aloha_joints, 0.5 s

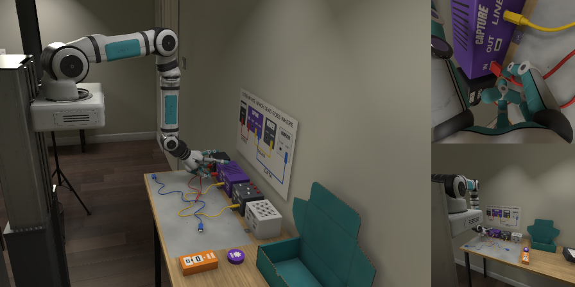R joints -23 74 106 22 -47 -143, 597 153 41, 72 1 -69, -57 59 -58, 89, tips 0 -124 124, 11 -5 141, -12 -17 93, -8 10 140, -112 -36 129. Torso joints 947. Base. Camera 178 -1149 745, 30 88 -37, 95 -30 5
[-0.400, 1.299, 1.854, 0.386, -0.816, -2.502, 0.56, 0.000, -0.124, 0.124, 0.011, -0.005, 0.141, -0.012, -0.017, 0.093, -0.008, 0.010, 0.140, -0.112, -0.036, 0.129, 0.947, 0.000, 0.000, 0.000]

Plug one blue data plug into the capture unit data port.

[-0.399, 1.299, 1.853, 0.385, -0.815, -2.503, 0.57, 0.000, -0.125, 0.123, 0.016, -0.006, 0.147, -0.012, -0.017, 0.093, -0.009, 0.011, 0.145, -0.112, -0.036, 0.129, 0.947, 0.000, 0.000, 0.000]
